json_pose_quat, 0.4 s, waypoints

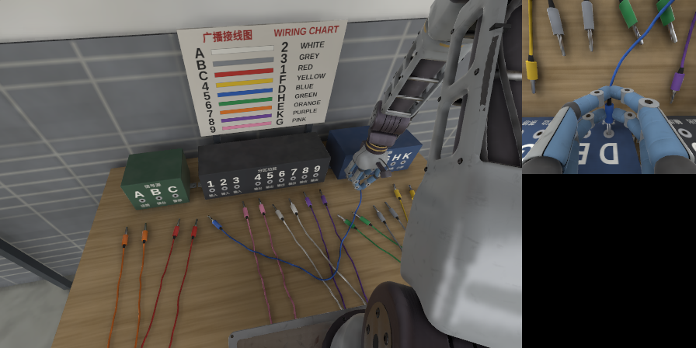R 706 -231 48, 2 0 -100, -3 100 0, 0, tips 18 -2 147, 18 7 147, -18 11 145, -18 -11 145. Base. Head -10 47. Camera 251 176 637, 67 -12 -73, -17 -99 0
{"arm": {"position": [0.706, -0.231, 0.048], "rotation": [0.010, -0.016, 1.000, -0.001], "gripper": 0.000, "thumb": [0.018, -0.002, 0.147], "index": [0.018, 0.007, 0.147], "middle": [-0.018, 0.011, 0.145], "ring": [-0.018, -0.011, 0.145]}, "base": [0.000, 0.000, 0.000], "head": [-0.171, 0.816]}

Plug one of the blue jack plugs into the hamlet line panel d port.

{"arm": {"position": [0.715, -0.232, 0.052], "thumb": [0.018, 0.029, 0.124], "index": [0.018, -0.037, 0.112], "middle": [-0.018, -0.028, 0.118], "ring": [-0.018, 0.027, 0.118]}}
